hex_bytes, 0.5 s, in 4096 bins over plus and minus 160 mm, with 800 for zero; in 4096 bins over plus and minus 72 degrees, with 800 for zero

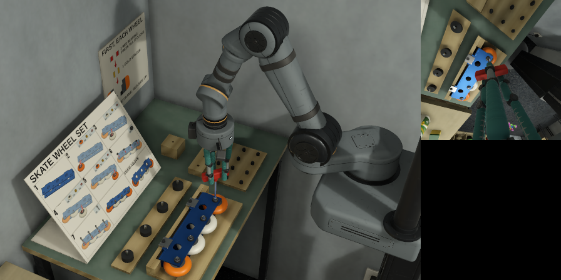R 30 1150 1166, 3 100 2, 62 -3 78, 30. Base. Camera 1304, 1 66 75, 100 -1 0

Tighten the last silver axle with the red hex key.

80E7F080080A7F69B8FFF800800800
